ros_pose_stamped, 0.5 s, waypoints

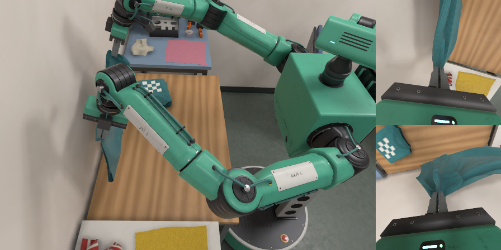R 788 -127 480, 34 0 -94, 0 100 1, 3. L 781 192 418, 34 0 -94, -94 1 -34, 3. Base. Camera 570 647 999, -5 -65 -76, -100 2 5
right_pose: {position: {x: 0.7882, y: -0.1268, z: 0.4802}, orientation: {x: 0.002, y: 0.985, z: 0.003, w: 0.175}}
right_gripper: {position: 0.0031}
left_pose: {position: {x: 0.7811, y: 0.1923, z: 0.4179}, orientation: {x: -0.693, y: 0.700, z: -0.122, w: 0.125}}
left_gripper: {position: 0.0027}
base: {forward: 0.0000, left: 0.0000, turn_left: 0.000}

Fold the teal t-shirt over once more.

right_pose: {position: {x: 0.7799, y: -0.1273, z: 0.4736}, orientation: {x: 0.002, y: 0.984, z: 0.003, w: 0.176}}
right_gripper: {position: 0.0000}
left_pose: {position: {x: 0.7727, y: 0.1927, z: 0.4117}, orientation: {x: -0.693, y: 0.700, z: -0.122, w: 0.125}}
left_gripper: {position: 0.0004}
base: {forward: 0.0000, left: -0.0001, turn_left: 0.000}
